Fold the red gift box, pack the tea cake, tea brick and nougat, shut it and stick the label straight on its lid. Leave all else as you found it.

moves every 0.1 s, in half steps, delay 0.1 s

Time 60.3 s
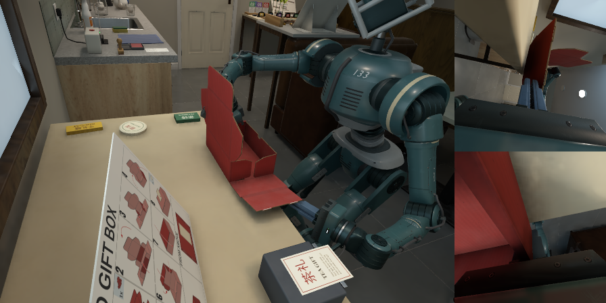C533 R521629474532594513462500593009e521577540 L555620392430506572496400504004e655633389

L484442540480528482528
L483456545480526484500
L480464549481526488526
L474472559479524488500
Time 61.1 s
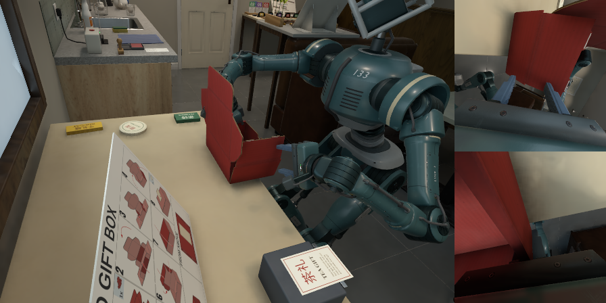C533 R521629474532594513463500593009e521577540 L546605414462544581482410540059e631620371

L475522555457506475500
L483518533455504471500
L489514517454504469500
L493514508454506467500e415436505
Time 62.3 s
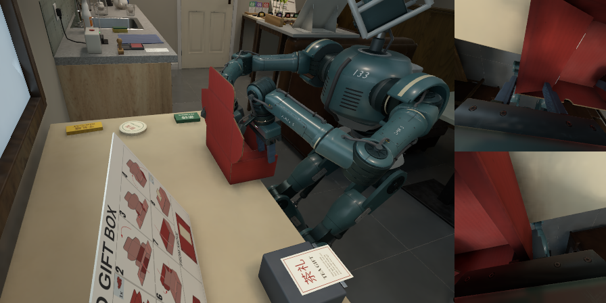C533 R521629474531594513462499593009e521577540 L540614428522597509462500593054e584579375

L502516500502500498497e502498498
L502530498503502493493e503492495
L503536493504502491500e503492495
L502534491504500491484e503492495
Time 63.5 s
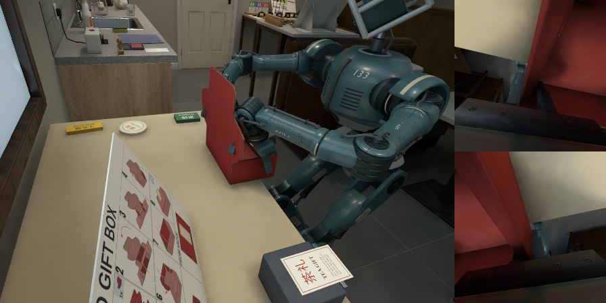C533 R521630474531594513462499593009e521577540 L542624425535593514463500593027e584576374

L502500491498500500490
L502500491496500499490
L503500493496500499490
L503502495496498499490
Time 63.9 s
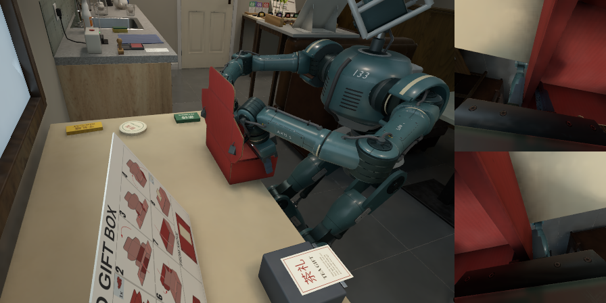C533 R521629474531594513463500593009e521577540 L542623424534593515464498593022e585576373

L501502496496498499490
L501502496495500497491
L502502498495500497491
L502504498496500499492
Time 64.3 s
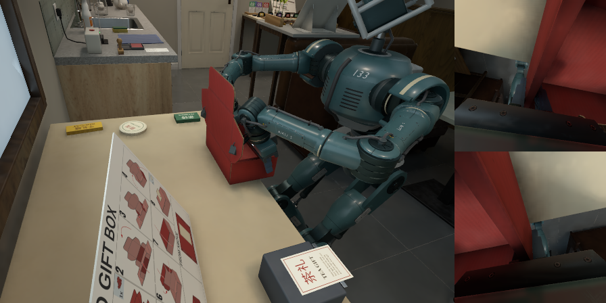C533 R521629474531594513462499593009e521577540 L542623423534593515463498593016e585576373

L500504498498500498492
L500504498498500498493
L500504500498500498493
hold
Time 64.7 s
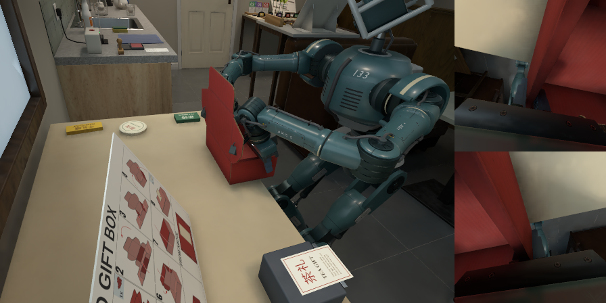C533 R521629474531594513462499593009e521577540 L542623423534593515463499593014e585576373

L500502500
L500500500
L498498502498500498495
L498496502498500500495
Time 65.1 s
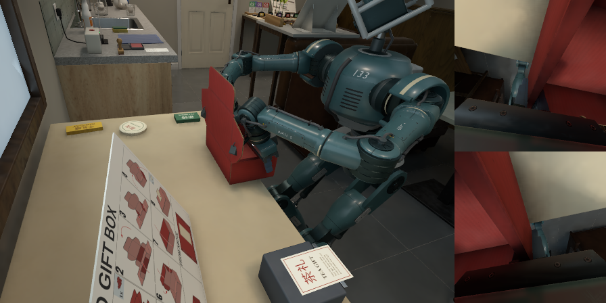C533 R521629474531594513462499593009e521577540 L542623423535593514463499593010e585576373

L498496502498500500495
hold
hold
hold
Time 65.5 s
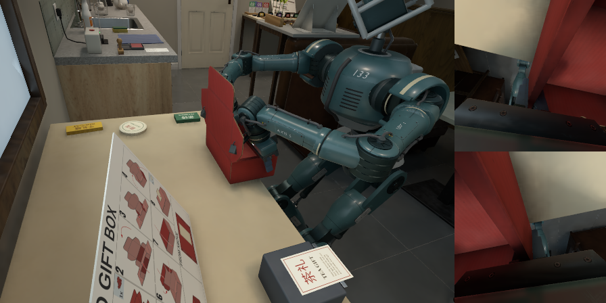C533 R521629474532594513462500593009e521577540 L542622423536593513463501593009e585575373

L497518503500500502507
L498536502
L498546502
L500550502
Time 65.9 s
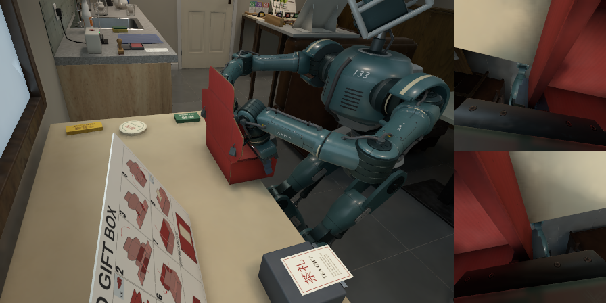C533 R521630474531594513462499593009e521577540 L542626423535593513463501593010e585577373

L500542502502500500500
L503534503503500495507
hold
hold
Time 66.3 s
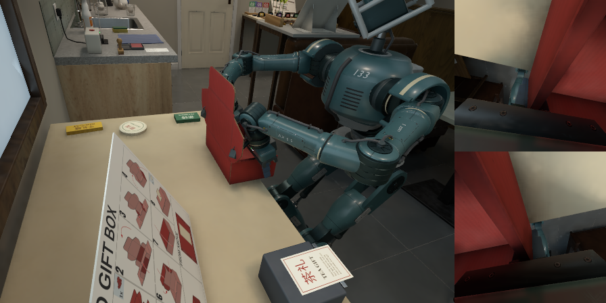C533 R521630474531594513462499593009e521577540 L541628423531594512463500593010e586578373

R504504499 L505514503504500491490
R495502497 L496504499
R468502487 L469502488
R439504475 L437504475
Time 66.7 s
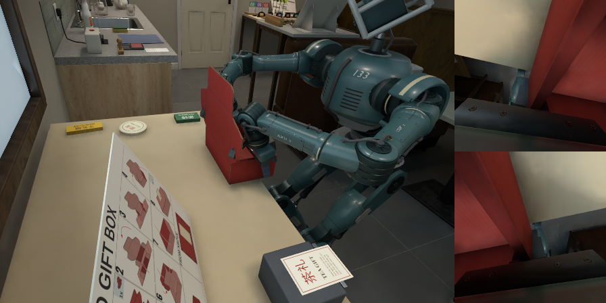C533 R520629474532594514462499593009e521577540 L540628422532594512463500593009e585578373

R426506471 L424506470503500493500e461490546
R428508473 L428508471e458488550
R449508481 L449508481
R471508488499500496515 L471510488501500496515
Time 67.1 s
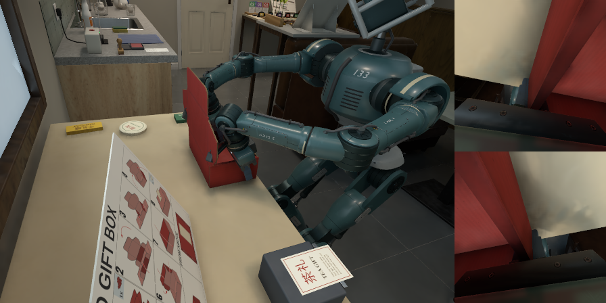C533 R505629468534593514463499593009e521576528 L525627416533593513464500593009e578575381

R489508494 L489508494
hold
hold
hold
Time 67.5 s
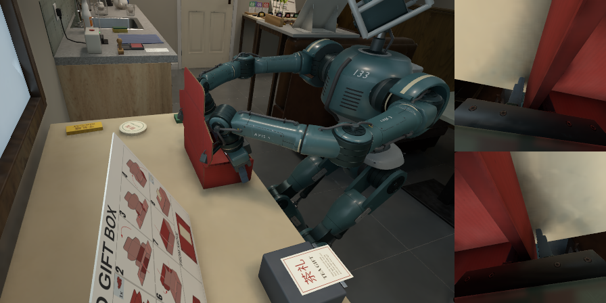C533 R503629467534593513463500593024e522575524 L523627415533593513464500593024e576575384

hold
R496460499495502513500 L496460499495498513500
R493414497488502529508 L491414496488500529508
R495384503485502536500 L496384493487500536500
R491392516487500534517e500436555 L504392481489500533514
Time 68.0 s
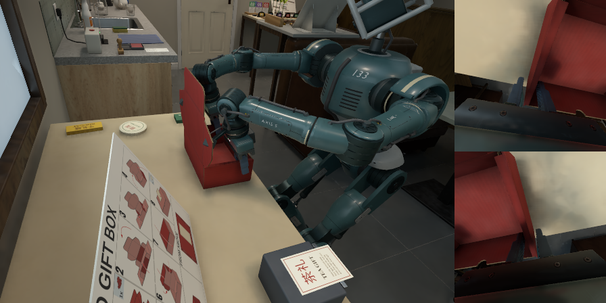C533 R502617466520598507463500593028e521571530 L522615415520598507464500593032e578570380

R474422549492500526500 L515422448491500525500e548456450
R462450580494502518512 L531448417494500518504
R457474592496510511500 L552468413496500511500
R454488586497522507518 L571478423497500507500
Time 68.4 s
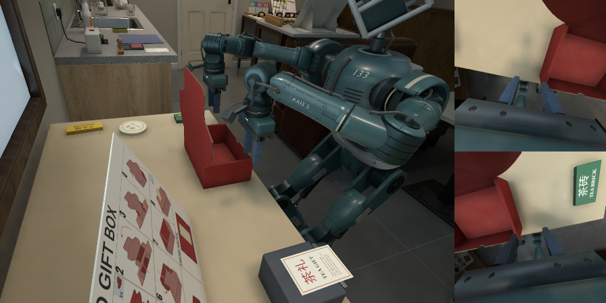C533 R494601481501600500467500594052e522561549 L529599400501600501464500593045e593561366

R451496576498534502500 L587478440
R452502570500544500521 L600476451
R452504568502548500500 L605478458
R451504566502550500521 L600480461e595496467
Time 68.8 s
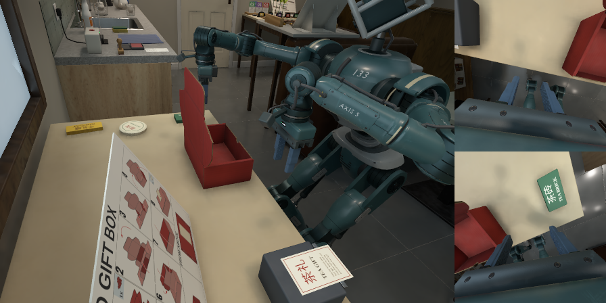C533 R484601497500600500496500600082e525562558 L549594388499600500464500593045e613562355

R451502566500550500500 L562488476
R451502566500550500519 L523496493
R445504574500554500500
R442508579500558500500e505494513
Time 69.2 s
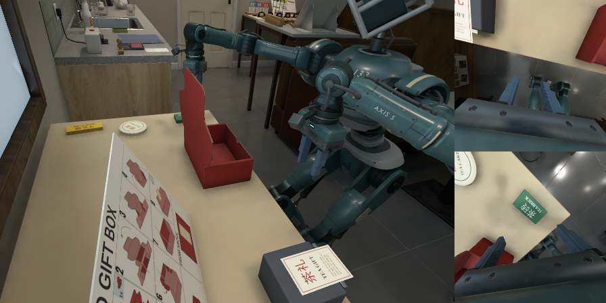C533 R473601511500600500534500594110e526562563 L557593385500600500464500593045e621561352

R442524579500558500500
R445546574500554500500
R462578551502538500500
R479594527502520500500
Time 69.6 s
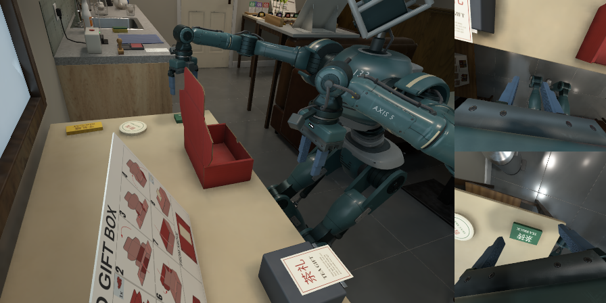C533 R462608525500600499565500576110e526563564 L557593385500600500464500593045e621561353

R492566508500508502500
R498524500500502502500
hold
hold
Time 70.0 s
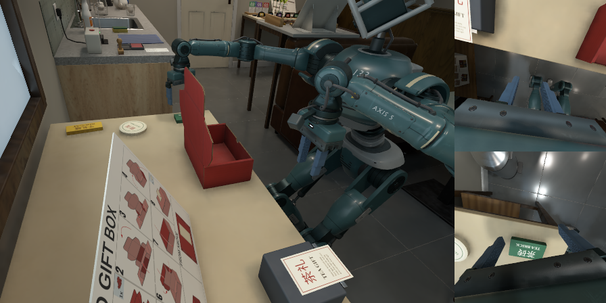C533 R461619527500600500569500572110e527569564 L557593385500600500464500593045e621561353

R500500500
B503496507
B509490518
B515482531
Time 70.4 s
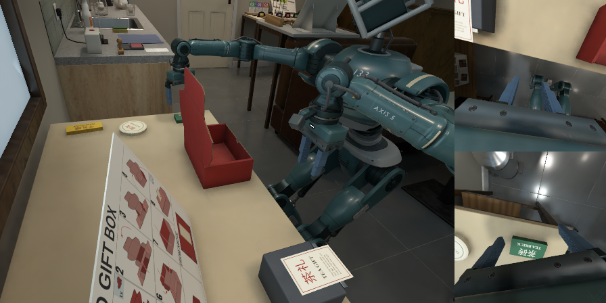C533 R459619526500600500568500573110e526569564 L558593385500600500463500593045e621561353

B520476542
B524472550
B526469554
B527468556
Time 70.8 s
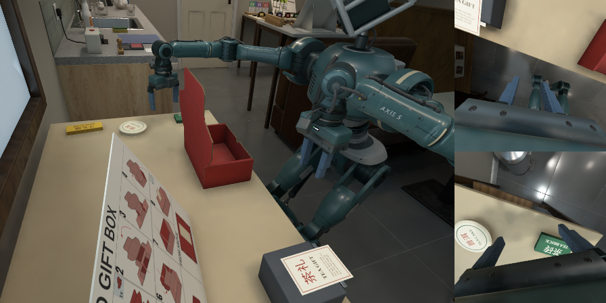C533 R443619509500600500558500581110e506569557 L559593383500600500451500587045e626561358

B527469555
B524472551
B520477543
B515482533
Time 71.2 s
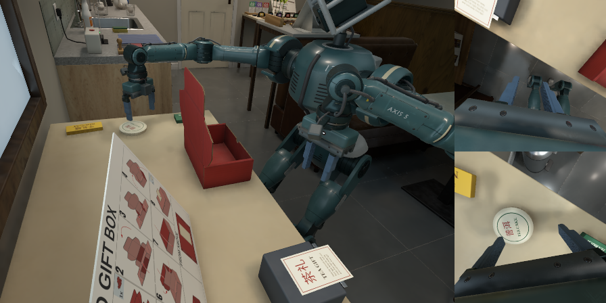C533 R427619487500600500544500590110e481569543 L561593380500600500438500578045e631561367

B510489520
B504496508
hold
hold
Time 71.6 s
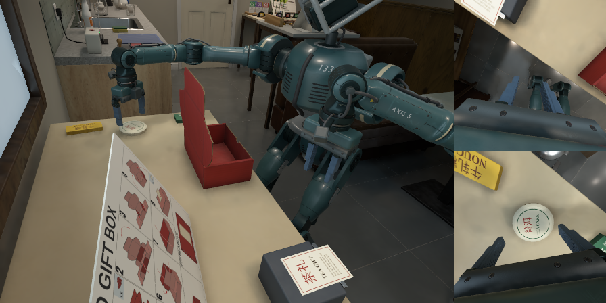C533 R422619479500600500540500592110e471569536 L562593379500600500434500575045e633561371

hold
hold
hold
R497518505
R494538510
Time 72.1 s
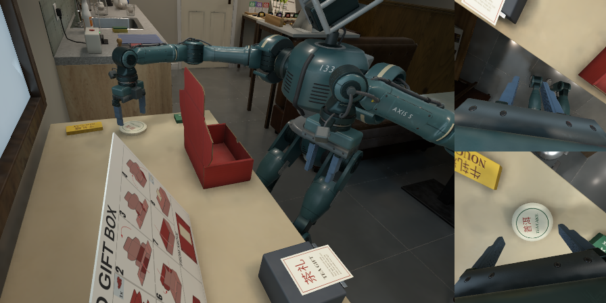C533 R422619479500600500540500592110e471569537 L562593379500600500434500575045e633561371

R496546509
R498540502
R500530500
R500522500
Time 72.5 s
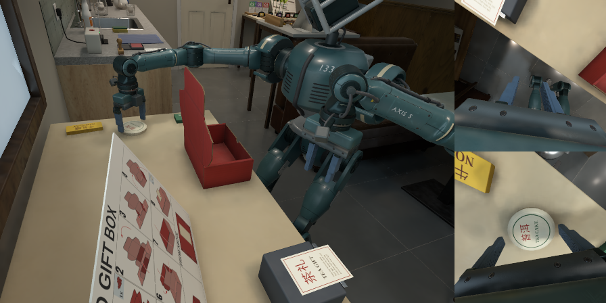C533 R422628480500600500540500592110e471572537 L562593379500600500434500575045e633561371

R500512500
hold
hold
R500500500500502500460
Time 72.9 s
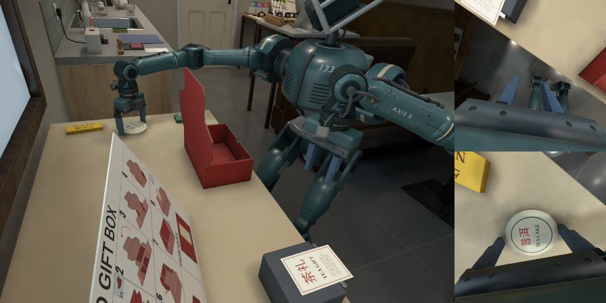C533 R422631480500600500540500592110e471573537 L562593379500600500434500575045e633561371

R500500500500502500460
R500500500500500500460
R500500500500498500460
R500500500500500500490
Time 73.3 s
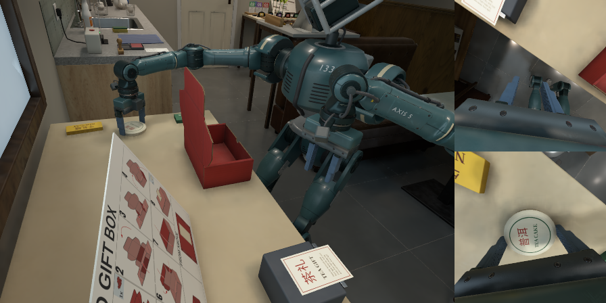C533 R422631480500600500540500592098e471573537 L562593379500600500434500575045e633561371

R500500500500500500490
R500500500500500500490
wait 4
R500452500
R504402501
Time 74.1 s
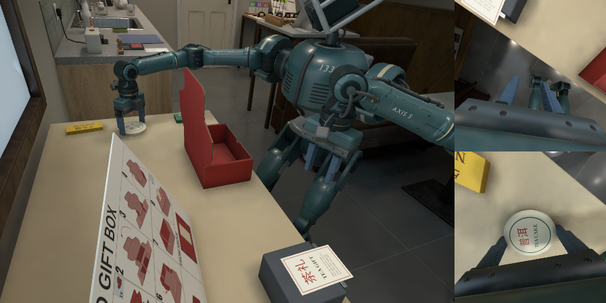C533 R422630480500600500540500592098e471573537 L562593379500600500434500575045e633561371

R517380502e501450512 Le500500500
R535392509e501452522
R563420515
R591448523
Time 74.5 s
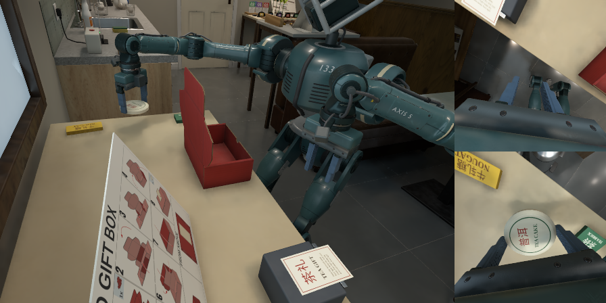C533 R427606481499600500540500592098e471565540 L562593379500600500434500575045e633561371

R608474527
R614488526
R618498525
R619502521
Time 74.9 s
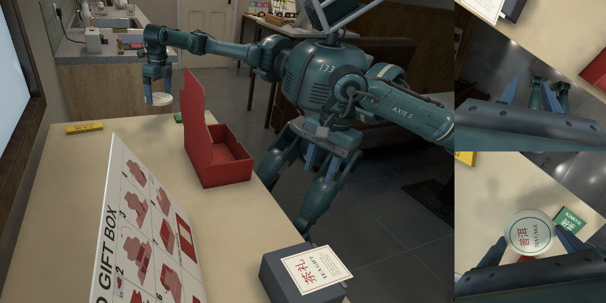C533 R450601487499600500540501592098e474564555 L562593379500600500434500575045e633561371

R618502507502500498500
R616502487e501496504
R605502458e489490468
R592500433e479490433
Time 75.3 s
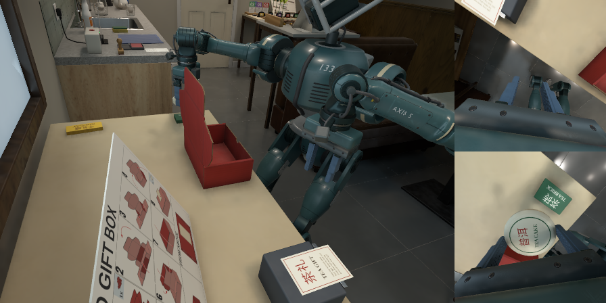C533 R474601487499600500540500591098e476564561 L562593379500600500434500575045e633561371

R572500408e475492405
R557500395e479490388
R547500389
R543504388
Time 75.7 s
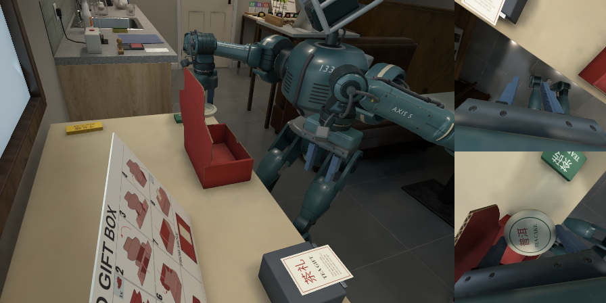C533 R489601468500600500540500592098e472562542 L562593379500600500434500575045e633561371

R542516392
R538526403
R523520439
hold
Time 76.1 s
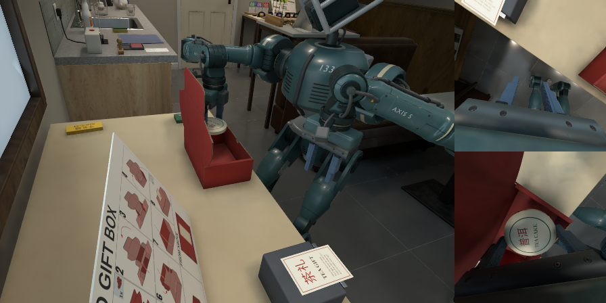C533 R498605446500600501540500592098e473562518 L562593379500600500434500575045e633561371

hold
hold
R495542497
R493586495e498538500
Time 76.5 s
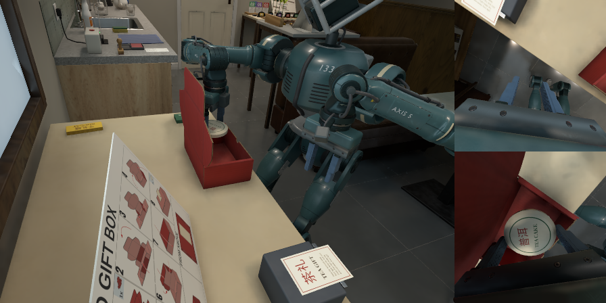C533 R498606445500600499540501592098e473563516 L562593379500600500434500575045e633561371

R493606497e499542504
R498596498500500500500
R500568500
R500538500
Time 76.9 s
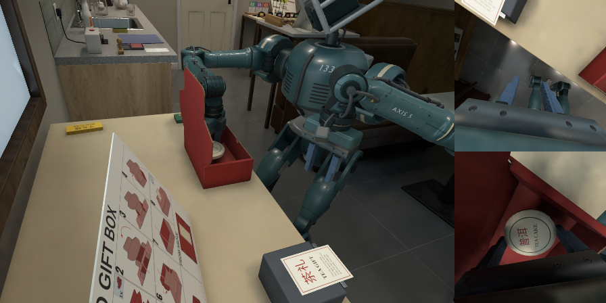C533 R497627445500600500540500592098e473571516 L562593379500600500434500575045e633561371

R500514500
R500504500500500500512
hold
hold
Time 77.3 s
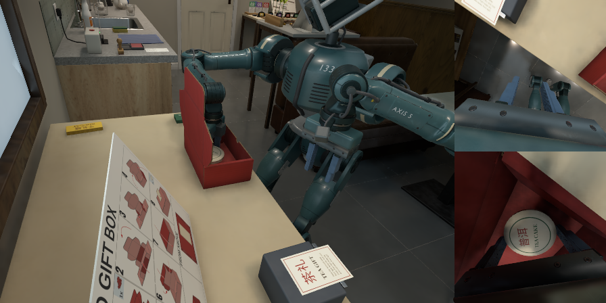C533 R497630445500600500540500592106e473574517 L562593379500600500434500575045e633561371

hold
hold
hold
R500452500
R500406500
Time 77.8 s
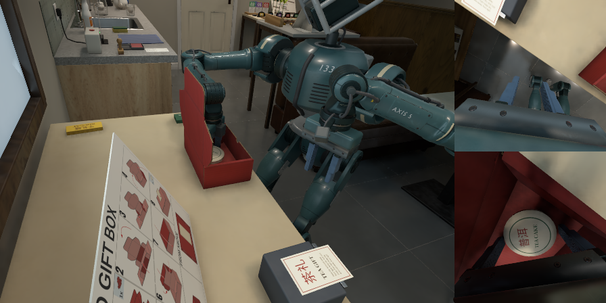C533 R497630445500600500540500592110e473574517 L562593379500600500434500575045e633561371

R501386504
R497394513500496500494
R483420545500486500500e495458540
R470450578500474500487
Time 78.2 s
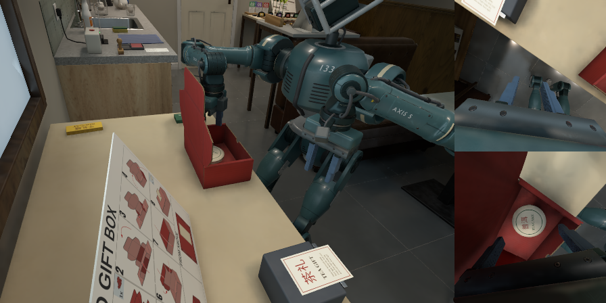C533 R496606447500600500538501593110e473565517 L562593379500600500434500575045e633561371

R462476598500468500500
R461490603500466500481
R460498605502464500500
R460500605502464500477
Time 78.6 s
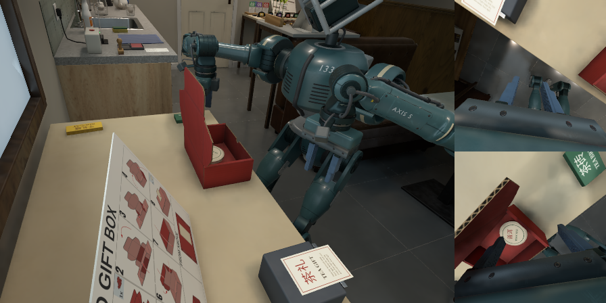C533 R488602467500600499515501599103e471562537 L562593379500600500434500575045e633561371

R458502606500466500500
R457502604500466500493
R455500602502466502500
R453504601502466502500
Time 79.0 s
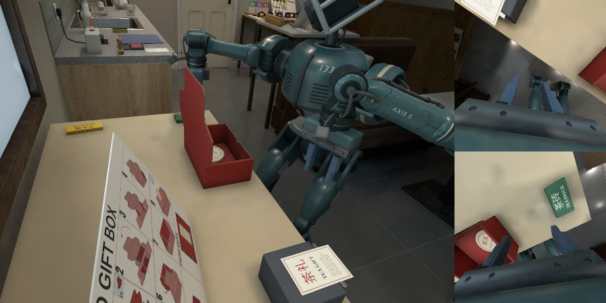C533 R479602490500600499489501599082e476565561 L562593379500600500434500575045e633561371

R451522591500468500500
R453546576500472500500
R468576550502482502500
R485592524502492502500
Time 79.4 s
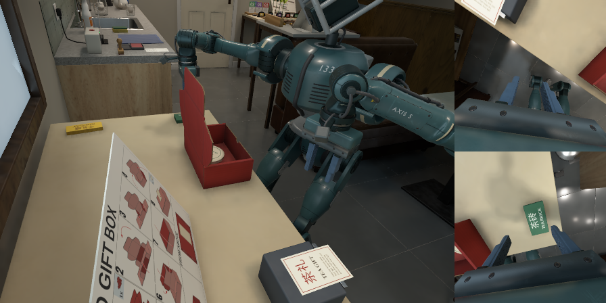C533 R469608508500600500468501595082e486567579 L562593379500600500434500575045e633561371

R495562507
R500522500
hold
hold
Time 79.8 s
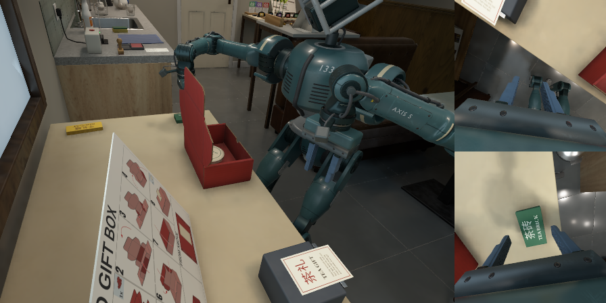C533 R468619509500600500466500594082e488569582 L562593379500600500434500575045e633561371

R505518505
R512538508
R510546506
R504542501
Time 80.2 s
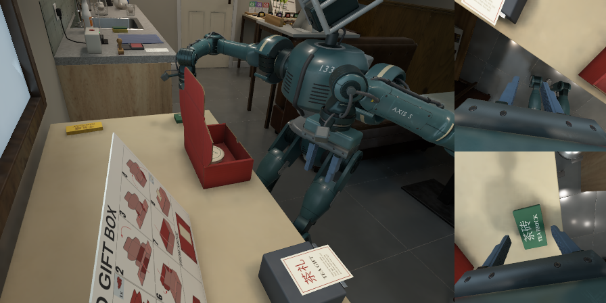C533 R470624510500600500466500594082e489569583 L562593379500600500434500575045e633561371

R500532500
R500522500
R498510500
R500504500
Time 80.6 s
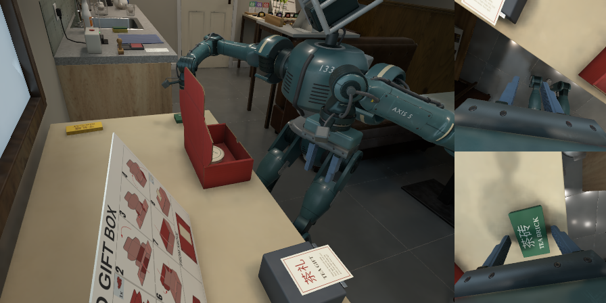C533 R470631511500600500466500594082e489570583 L562593379500600500434500575045e633561371

hold
R500500500500500500460
R500500500500500500460
R500500500500500500460
R500500500500500500460
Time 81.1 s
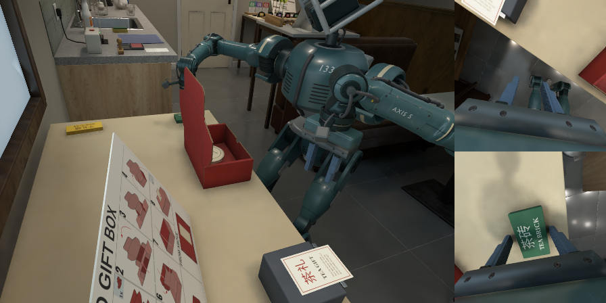C533 R470631510500600500466500594071e489570583 L562593379500600500434500575045e633561371

R500500500500500500460
R500500500500500500490
R500500500500500500490
R500500500500500500490
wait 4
R500448500
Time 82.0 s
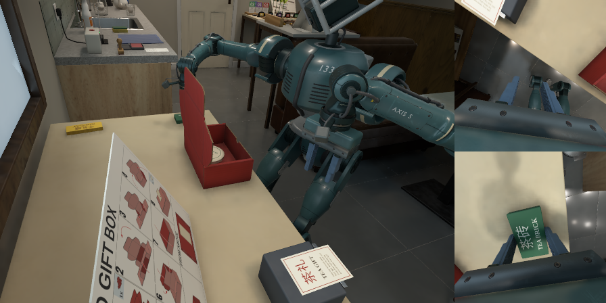C533 R470631510500600500466500594057e489570583 L562593379500600500434500575045e633561371

R502396498
R506374489e487482489
R515384474e477478470 Le502496502
R528418443
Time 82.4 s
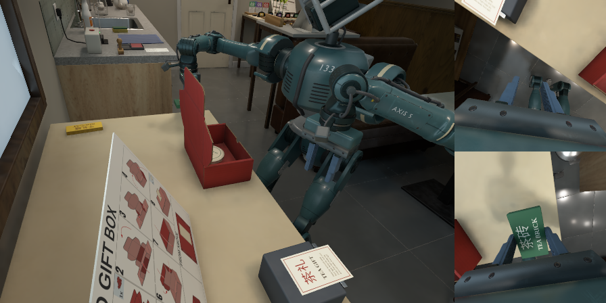C533 R470610509500600500466500594057e488568582 L562593379500600500434500575045e633561371

R542454411500498498500
R548482391
R548494385
R546498383
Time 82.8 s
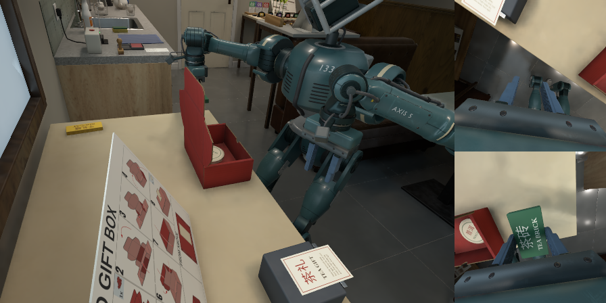C533 R480601486500600500465500594057e476565560 L562593379500600500434500575045e633560371

R544500384e471488377
R544500384500498500500
R543500382
R543500382
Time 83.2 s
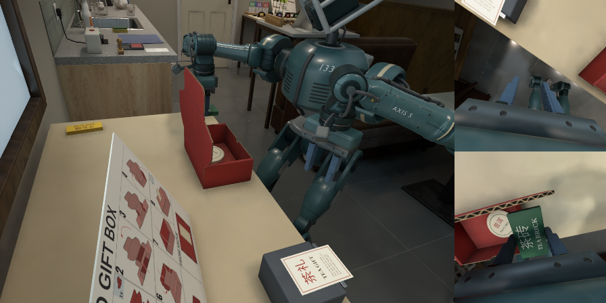C533 R489601465500600501465499594057e471563539 L562593379500600500434500575045e633560371

R543500382
R543500382
R541502382e534486386
R540514387
